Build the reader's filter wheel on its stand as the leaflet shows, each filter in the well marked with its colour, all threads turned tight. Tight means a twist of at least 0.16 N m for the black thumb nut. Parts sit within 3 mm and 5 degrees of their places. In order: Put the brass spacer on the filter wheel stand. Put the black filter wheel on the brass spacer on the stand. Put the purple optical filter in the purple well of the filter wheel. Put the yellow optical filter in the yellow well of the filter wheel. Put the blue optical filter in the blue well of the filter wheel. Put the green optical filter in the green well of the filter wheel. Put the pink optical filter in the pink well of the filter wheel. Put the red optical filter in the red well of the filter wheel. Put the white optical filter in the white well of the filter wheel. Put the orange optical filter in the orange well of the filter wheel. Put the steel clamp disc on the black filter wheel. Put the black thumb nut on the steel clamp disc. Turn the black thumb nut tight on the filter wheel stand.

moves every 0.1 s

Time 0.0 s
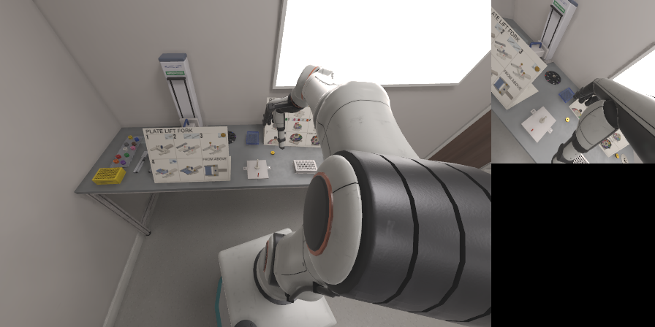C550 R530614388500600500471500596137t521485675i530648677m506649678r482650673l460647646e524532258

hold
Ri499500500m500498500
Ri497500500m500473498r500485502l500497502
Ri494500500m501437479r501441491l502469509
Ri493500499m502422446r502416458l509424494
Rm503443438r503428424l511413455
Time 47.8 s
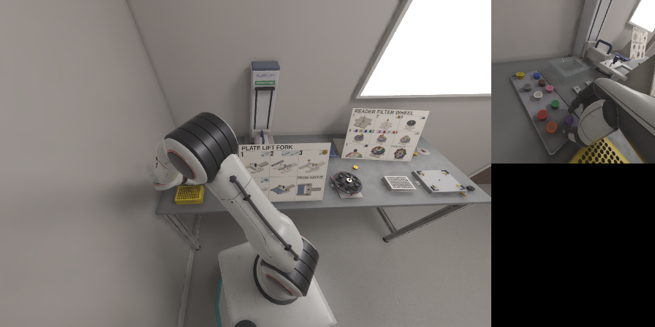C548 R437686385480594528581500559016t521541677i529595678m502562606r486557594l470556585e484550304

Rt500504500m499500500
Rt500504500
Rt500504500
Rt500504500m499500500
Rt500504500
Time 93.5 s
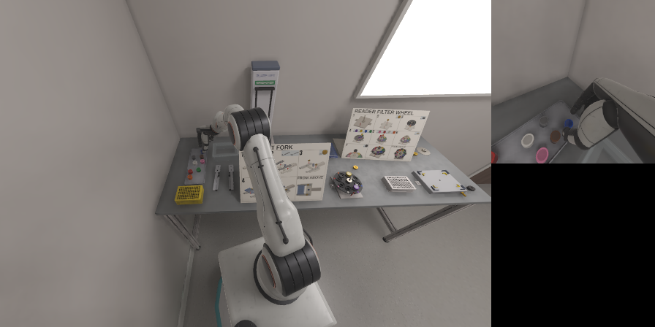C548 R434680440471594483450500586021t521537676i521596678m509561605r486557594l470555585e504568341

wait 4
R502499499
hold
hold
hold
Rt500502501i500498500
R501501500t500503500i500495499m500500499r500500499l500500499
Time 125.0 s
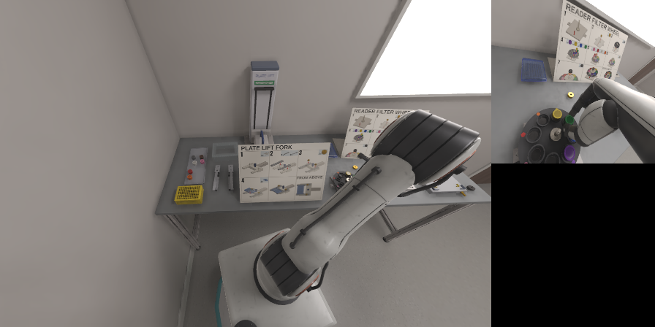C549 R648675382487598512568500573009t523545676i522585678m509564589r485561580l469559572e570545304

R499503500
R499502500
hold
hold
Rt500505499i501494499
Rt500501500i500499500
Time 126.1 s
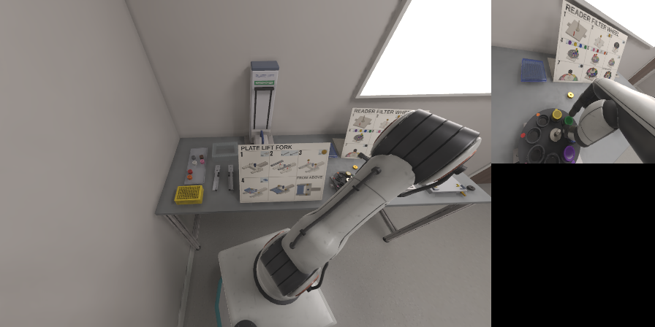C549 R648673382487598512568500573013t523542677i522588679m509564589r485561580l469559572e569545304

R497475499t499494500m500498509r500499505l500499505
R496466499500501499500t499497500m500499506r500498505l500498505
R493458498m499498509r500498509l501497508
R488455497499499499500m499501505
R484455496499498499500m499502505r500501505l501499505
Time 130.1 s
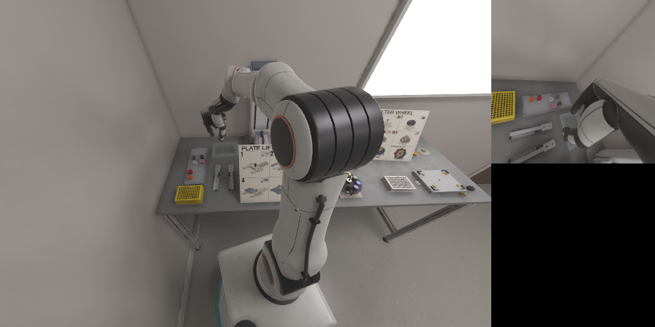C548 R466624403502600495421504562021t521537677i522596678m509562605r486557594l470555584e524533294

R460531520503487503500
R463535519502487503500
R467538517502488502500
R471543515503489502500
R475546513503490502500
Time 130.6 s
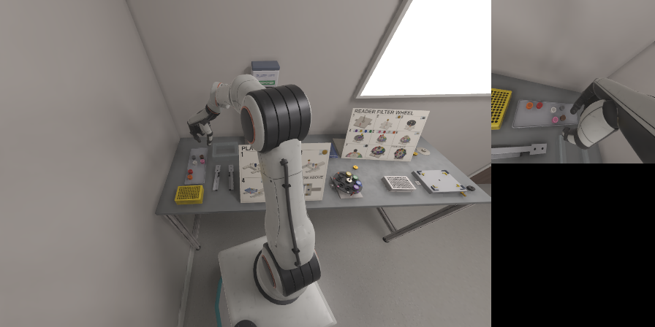C548 R446644413502600498409502542021t521537677i522596678m509562605r486557594l470555584e514543315

R479548509502492502500
R482550507501494502500
R486547505501496502500
R489544503501497502500
R493535501
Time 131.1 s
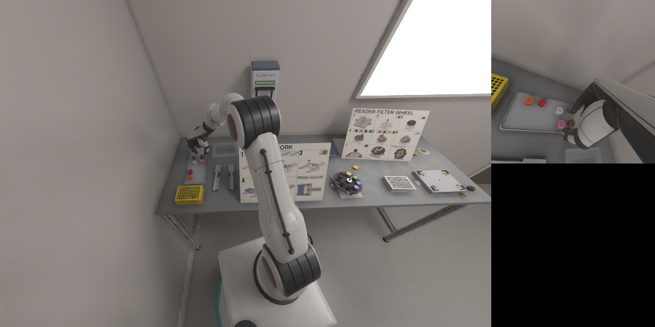C548 R437670417501600499405501531021t521537677i522596678m509562605r486557594l470555584e506555329

R496528500
R498519500
R500514500
R500506499
R501501499501499500500
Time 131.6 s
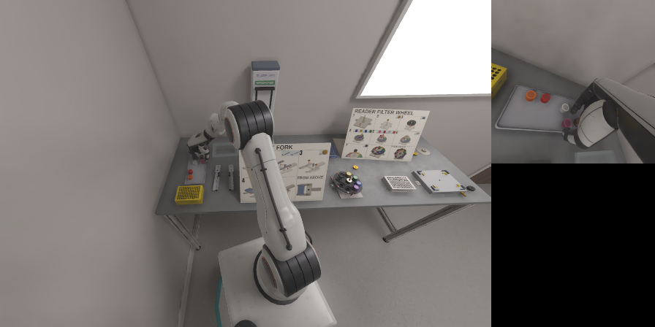C548 R436680417500600499405500531021t521537677i522596678m509562605r486557594l470555584e504559333

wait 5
R502499499
hold
hold
hold
R501500500t500496500i500504500
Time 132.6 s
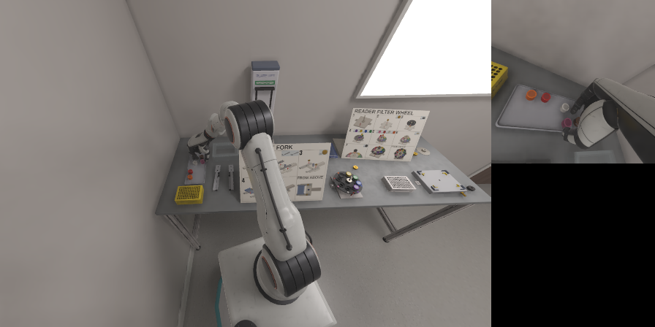C548 R436680417500600500405500530021t521537677i522596678m509562605r486557594l470555584e504559333

R501502502
R501503503
R501503503500501500500
R501504501
R501505499
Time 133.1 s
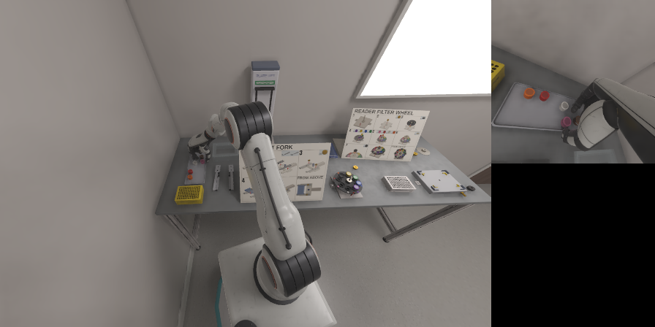C548 R436682419500600500405500531027t521533677i522600678m509562606r486557594l470555584e504560334

R501505499
R501504499
R501504499
R501504499
R500503499
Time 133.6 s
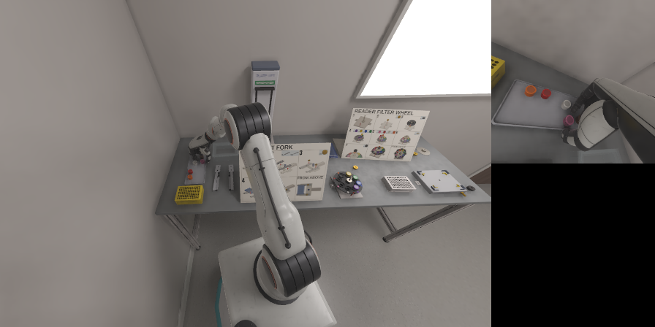C548 R437685419500600500405500531027t521533677i522600678m509562606r486557594l470555584e503562335

R500501500
hold
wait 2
R501499499t500507500i499496500
hold
hold
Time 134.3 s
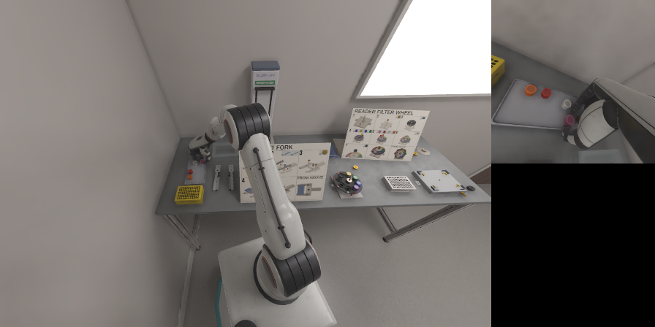C548 R436686419500600500405500531022t521537677i521598678m509562605r486557594l470555584e503562335

Rt500500499i500495500
Rt500499500i500495500
Ri500495500
Ri500495500
Ri500495500
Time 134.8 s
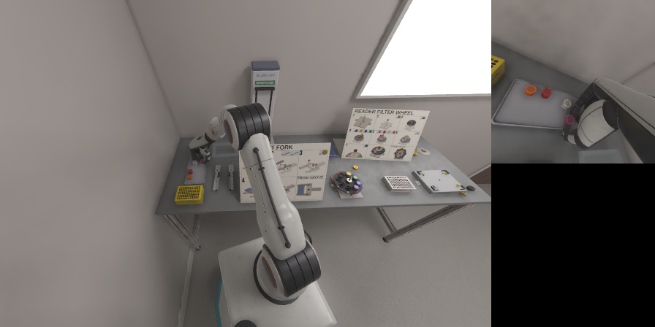C548 R436686419500600500405500531019t521537677i521592678m509562605r486557594l470555584e503562335

Ri500495500
Ri500494500
Ri501494500
Ri501494500
Ri501494500
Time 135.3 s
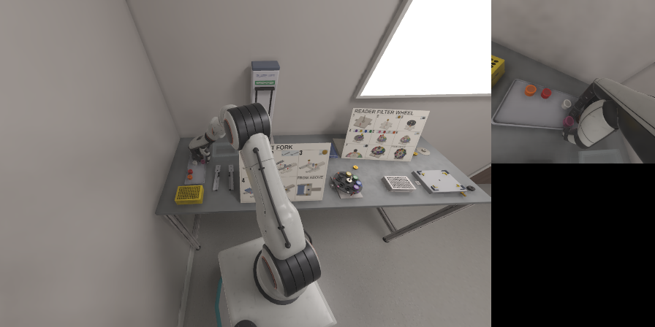C548 R436686419500600500405500531015t521537677i522584678m509562605r486557594l470555584e503562335

Ri500494500
Ri500494500
Rt500503499i500498499
Rt501508499i501495498m500500499r500500499l501500499
Rt501512498i502492497m500500496r500500496l501501496
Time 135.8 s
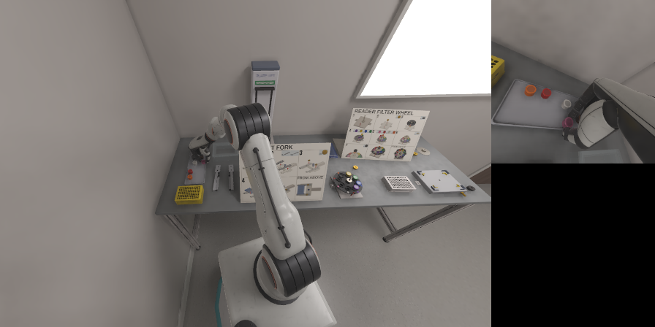C548 R436686419500600500405500531012t521537677i523580679m509562605r486557594l470555584e503562335

Rt501513497i502489496m500499495
Rm500500495r500500496l501501496
Ri502488496m500500495r500500496l501501497
Rt501510498i501490497m500500495r500500496l501501497
Rt501507499i501493498m500500496r500501496l500501497
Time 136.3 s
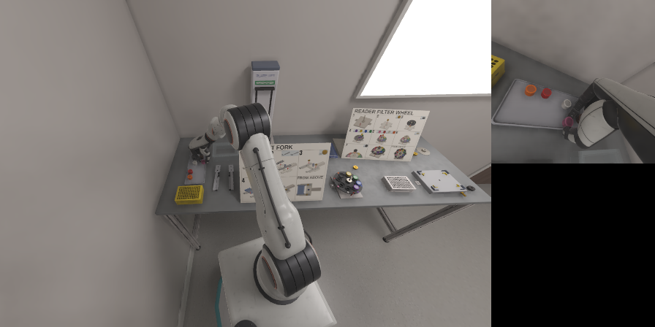C548 R436686419500600500405500531010t521539676i523579678m509562598r486557587l470557578e503562335

Rt501506499i501494498m500500496r500501496l500500497
Ri501494499m500501497l500501498
R501497499r500502498l500500499
R501493499m500501500r499501500
R501485499500499501500m500500501l500500501
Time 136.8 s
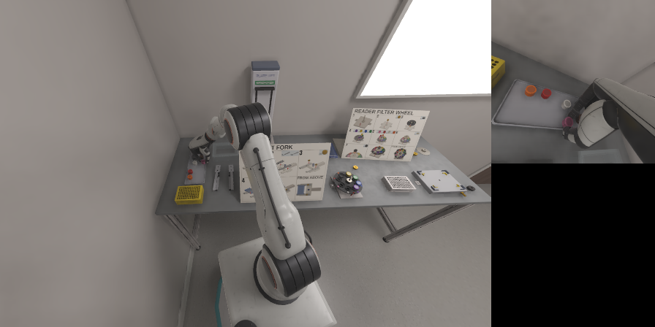C548 R436685419500600500405500531012t521539677i523580679m509563594r486559583l469558575e503561335

R502477498500498500500
R504469495500497500500l501500501
R505462492500495500500t501507499
R508455489500495499500
R512451486499496499500t501508498i501492497m500500499l501500499
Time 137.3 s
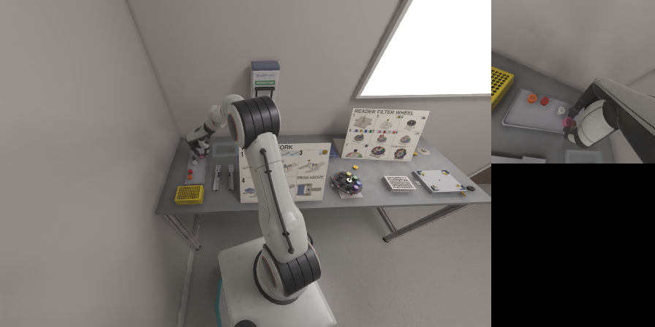C548 R438667415500600501403500525011t521539677i523580679m509563595r485559584l469558576e507553327

R516452482499498499500t501509498i501491497m500500498r500501498l500500498
R520456479498500498500t501510498i501490497m500501497r500501497l500501497
R524458475498503497500t501511498i502490497m500501496r500501497
R528463472498505496500t501512498i502488496r500501497l500501498
R532469470497507496500
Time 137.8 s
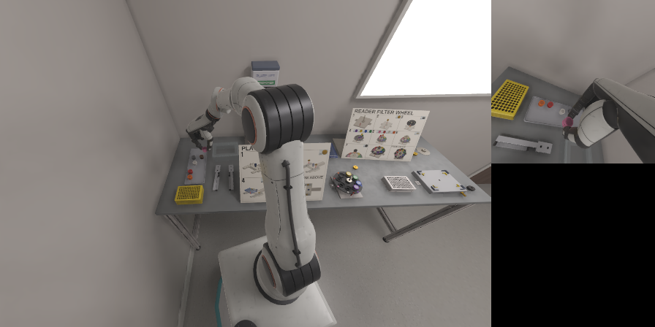C548 R450643403503600500404503527011t521539677i523579679m509564590r486560581l469559573e516539310

R535473469497510495500m500500499r500501498
R538477468498511495500i502489496m500500499r500501499
R539479467499511495500
R541482468499511495500
R542484470500510494500
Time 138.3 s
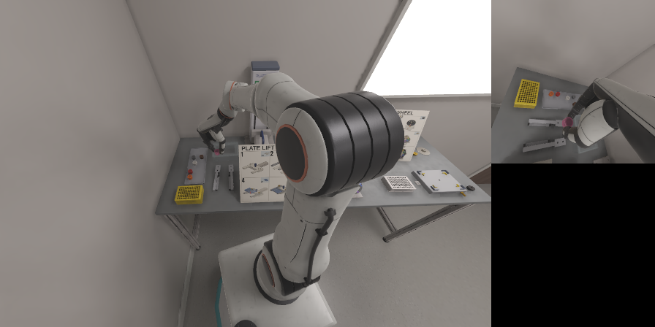C548 R470631386509600498412509546012t521539677i523579679m509564589r486561580l468559573e527531284

R545485471500510494500
R545487473500511494500
R547490475500511493500
R549492479500511493500
R551494483499513493500
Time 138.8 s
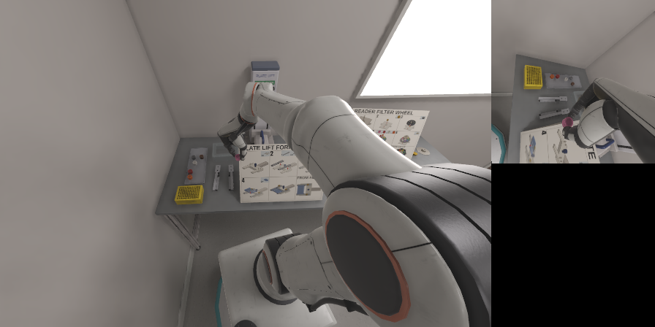C548 R493625374517599498422514561011t521539677i523579679m509564589r486561580l468559573e533532259

R553496488498514493500
R553498493498514493500
R553500498498515494500
R554501500498515495500
R555501502498515495500
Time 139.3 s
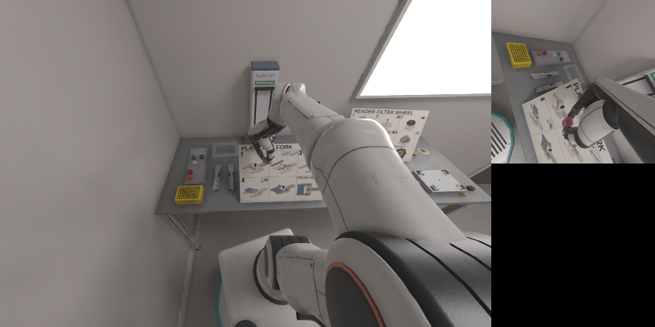C548 R525624369523597490446522581011t521539677i523579679m509564589r486561580l468559573e530533250

R556501503499516496500
R555501503500515497500
R556500502500515498500
R556499502501515499500t502512497
R556499502502514499500
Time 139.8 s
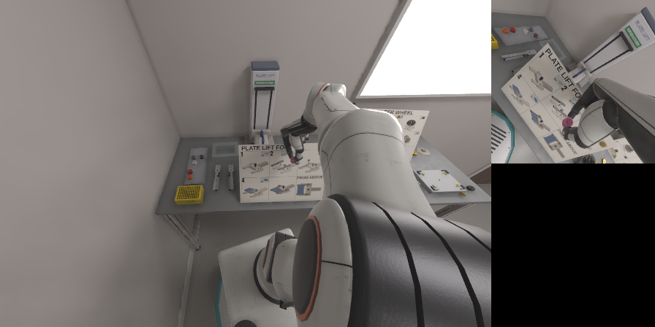C548 R554624370520597483471522593011t521539677i523579679m509564589r486561580l468559573e524532255

R556501501503514499500
R556502501504515500500
R556503501504516500500
R556504501504516501500
R556506502505516501500
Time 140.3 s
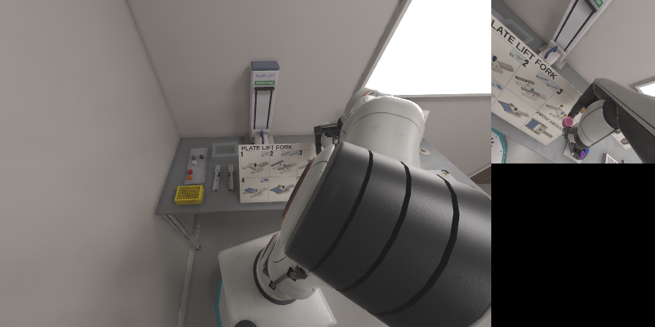C548 R584625370511598485499515599011t521539677i523579679m509564589r486561580l468559573e525531266

R555510502506516501500
R554513502507517502500
R552518502507517502500
R547523502506516501500
R541530502506515501500
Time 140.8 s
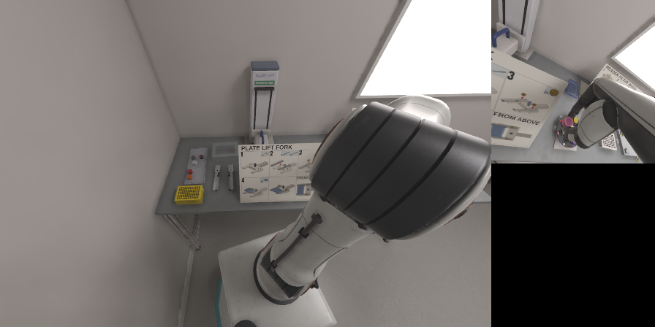C548 R612634372501600493528506596011t521539677i523579679m509564589r486561580l468559573e535531278

R535535503505514500500
R530540502504512499500
R525544502504511499500
R520546502503509499500
R515546501502508498500
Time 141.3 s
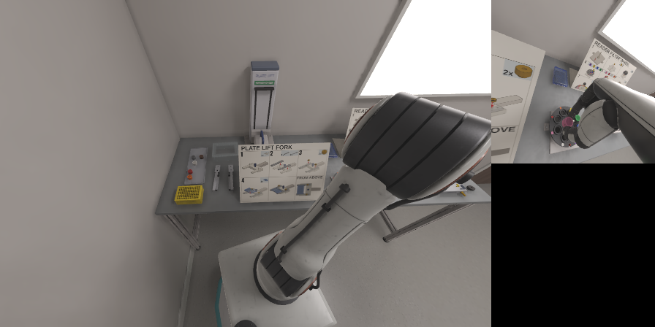C548 R626654374498600500547501588011t521539677i523579679m509564589r486561580l468559573e550534289

R510539501501506498500
R506529500500504498500
R504520500500503498500
R501512500
R500506500
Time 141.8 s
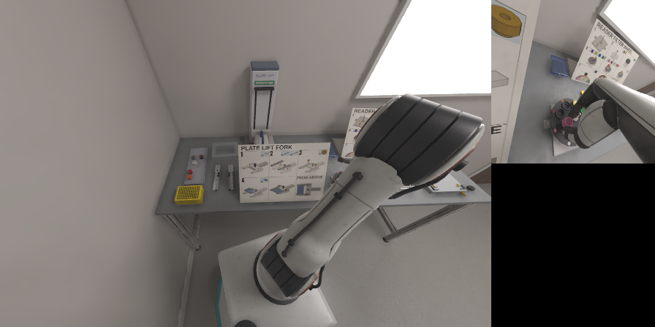C548 R631672374499600500554500584011t521539677i523579679m509564589r486561580l468559573e558538296

Rt502511498i501491497
Rt502508498i500494498
Rt502507499i500495499m500499502r500499502l501499502
Rm500499504r500499503
Rt501506499i501494498r500499503l501499503
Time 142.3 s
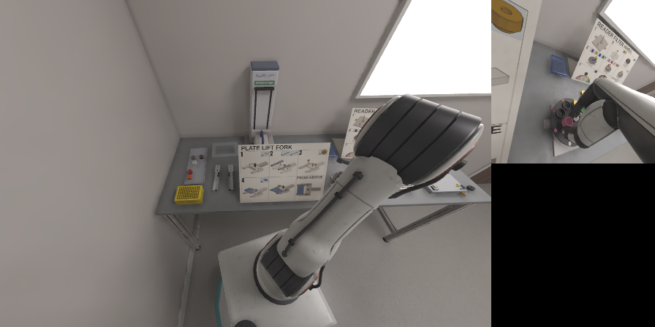C548 R631673374500600500554500584011t522540677i522581679m509563591r486560581l469558574e558538296

Ri501493498m500500503r500499502
R498499500
hold
hold
hold
R499500500500499500500
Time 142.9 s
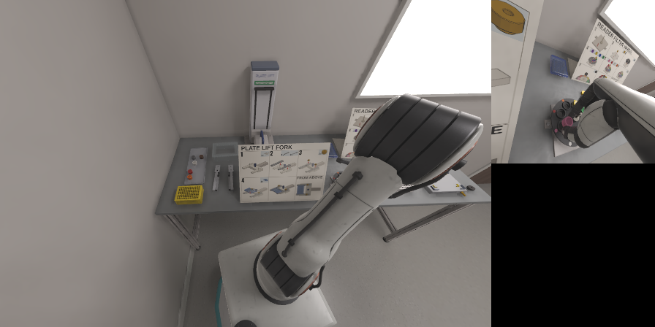C548 R631673374500600500554500584011t522539677i523580679m509563594r486559583l469558576e558538296

R499500499
R499499499500499500500
R499499499501498500500
R499500499501498500500
R499500498500498500500t499506499m500500501r500500501l501500501
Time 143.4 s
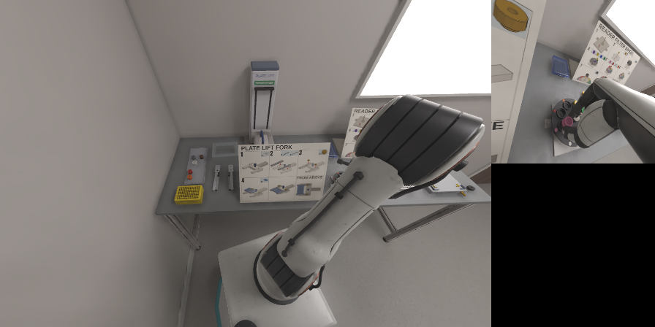C548 R630673374500600501552499585011t522539677i523580679m509563594r486559583l469558576e558538296

R499500499
R499500499500499500500
R499501499500499500500
R499502500
R499503500
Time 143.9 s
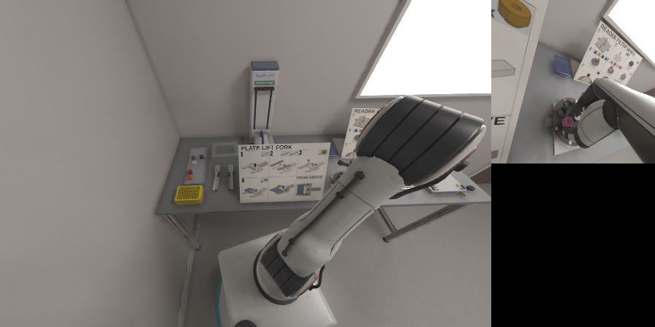C548 R630674374500600500550500586011t521539677i523580679m509563595r486559584l470558577e559538296

R499503500
R499503499
R499503499
R499503500
R499503500
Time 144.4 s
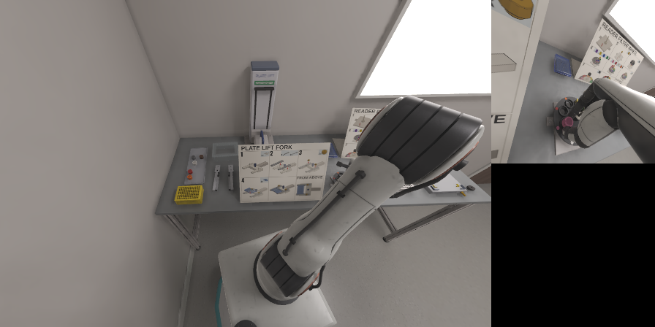C548 R630676374500600500550500587011t521539677i523580679m509563595r486559584l470558577e560539297

R499503500
R499503500
R499502500
R500501499
R499502499
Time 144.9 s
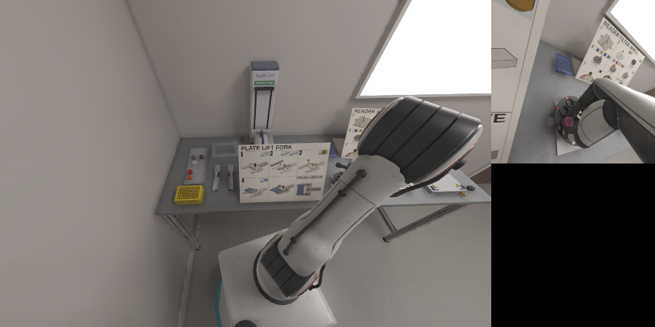C548 R630677374500600500550500587011t521539677i523580679m509563595r486559584l470558577e561539298

Ri501493497
R499499500t501508498i502491497m500500499r500500499l500500499
Rt501509498m500500497r499501498l500500498
Rm500500496r499501497l500501497
Ri501491497
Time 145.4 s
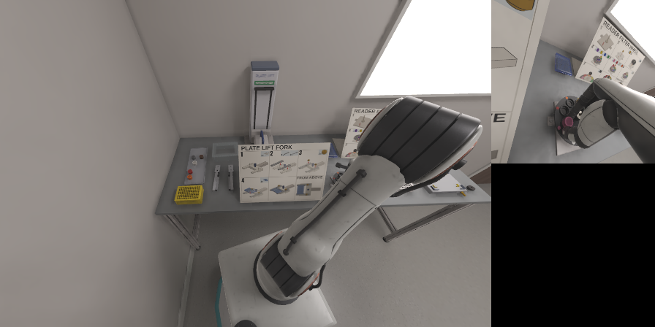C548 R630677374500600500550500586011t521539677i523580679m509563592r485560583l469558575e561539298

Rr500501498
hold
Rt501507499i501492498m500500499
Rt500503499i500497499
R499499499t500499500i500501500m500500501r500499500
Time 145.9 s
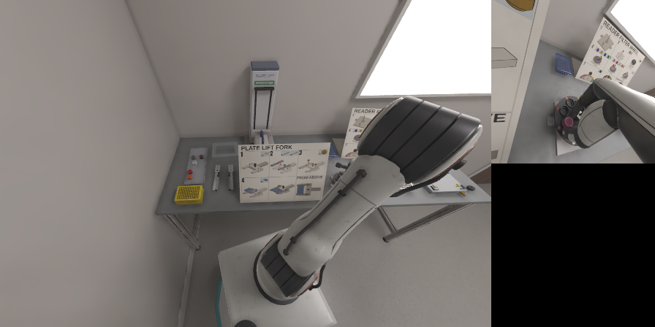C548 R630677374500600500550500587012t521538677i523580679m510563591r486560581l469559573e561539298

R499498499t500499500m500500501
Rt500498500i500502500
R500496500t500498500i500502500
R500493500t500496500i499505500r500500501l500500501
R499487499t501493500i499515500m500500503r500499506l501498505
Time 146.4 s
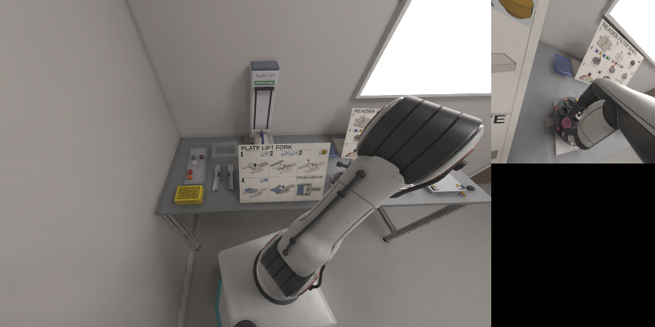C548 R630675374500600500550500587018t521535677i522584679m510563592r486559582l469559574e560539297

R498482498500499500500t501496500i499513500m500496506r500499505l500499505
R497472498500498500500t500500499i499509499m500497507l500499503
R495462497500497500500t500504499m499498506r500497505l501498504
R491457496500496500500t500505500r500497505l502498504
R487456495501494501500t500504500m499500503l501499505
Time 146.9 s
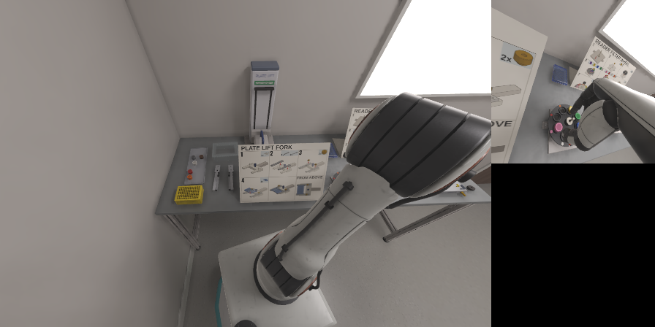C548 R627656373501600502545498589022t521535677i521596678m509560600r486556591l470555582e550534289

R482460494502493502500m500500503r500500503
R478464494502492502500m500500503r500501502l500500502
R473470494502490503500m500501503
R468474494503488504500r500501501
R461480493504486505500r500501501
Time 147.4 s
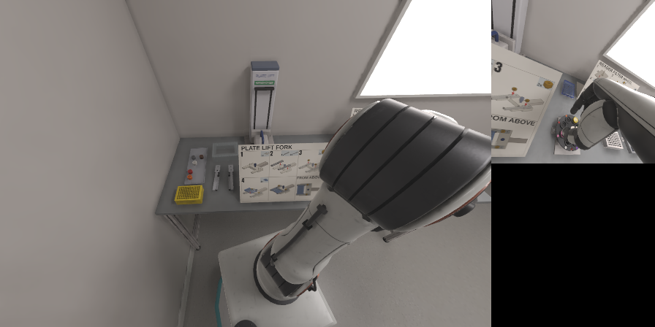C548 R613639370497600507528494596020t521537676i521596678m509560604r486557593l470555584e537531279

R454485492505484507500m500502502
R450490492505483508500
R450494492504483508500
R449495493503483508500
R448495492503482509500
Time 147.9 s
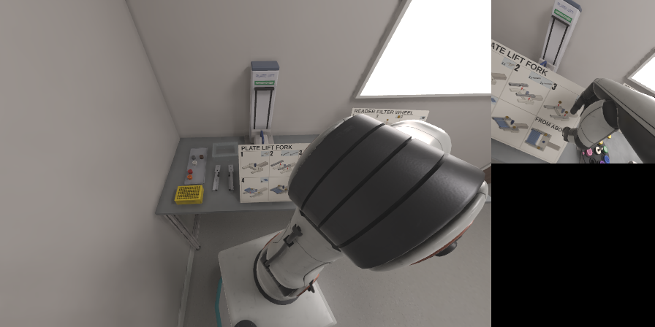C548 R585634365483598512498488599021t521537676i521596678m509562605r486557594l470555584e527530272

R448494492502482509500
R449493493501482509500
R449491494500482509500
R449489496499482509500
R449489498498481509500
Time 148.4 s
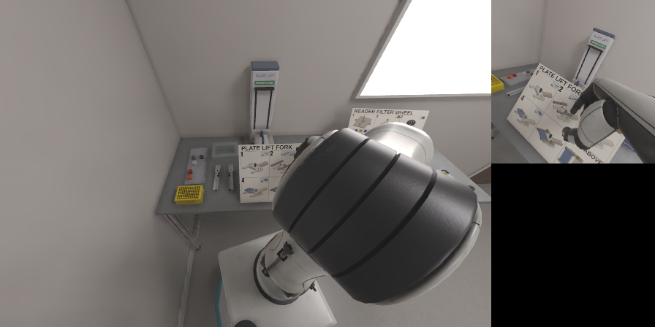C548 R556630361468595504467485593021t521537676i521596678m509562605r486557594l470555584e523531268

R451489501497481508500
R450489505496482507500
R449490509496483506500
R448492512496483505500
R448492514497484504500
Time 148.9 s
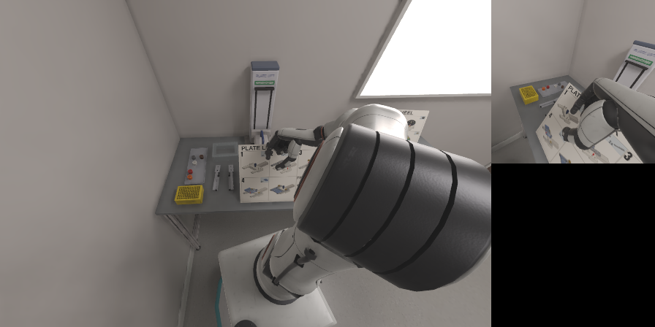C548 R528625364462591484439488578021t521537676i521596678m509562605r486557594l470555584e528530269

R447494516498485503500
R448496517498487503500
R447498519499487502500
R447499520499487501500
R447501520500488501500
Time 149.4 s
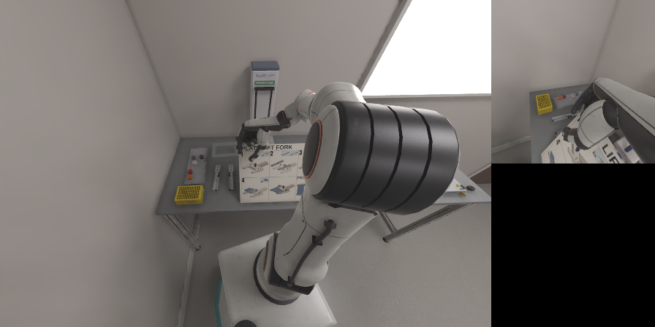C548 R500623373469590470420492560021t521537676i521596678m509562606r486557594l470555584e532531281

R448502519501488501500
R447504519501488501500
R447506520501487500500
R448508519502487500500
R448509519502487500500
